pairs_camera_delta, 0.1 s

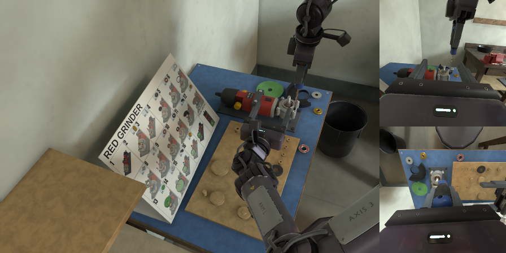R 318 -149 972, 8 64 77, -35 74 -58, 33. L 235 -49 947, 43 -72 55, 90 26 -36, 75. Base. Camera 898, -12 -65 -75

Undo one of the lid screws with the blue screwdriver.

R: position x=+1 y=+3 z=+4 grip=-32 | L: position x=+0 y=+0 z=+0 | base forward=+0 left=+0 turn_left=+0.0
